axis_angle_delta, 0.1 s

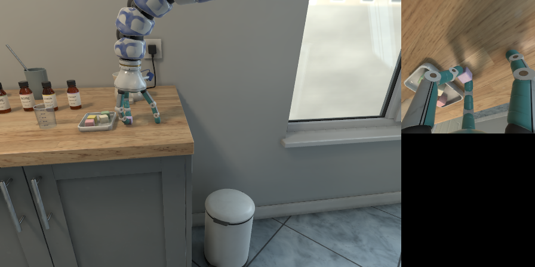R 890 67 931, 7 5 -100, -92 39 -5, 65, tips 0 -20 147, 71 41 146, -16 11 147. Camera 283 560 1226, 52 -75 -42, -82 -58 2

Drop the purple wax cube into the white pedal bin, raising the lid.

position: 0.0 -0.1 1.2; gripper: 5.0; thumb: 0.0 0.7 -0.2; index: 0.0 0.0 0.0; middle: 0.8 -1.1 -0.5
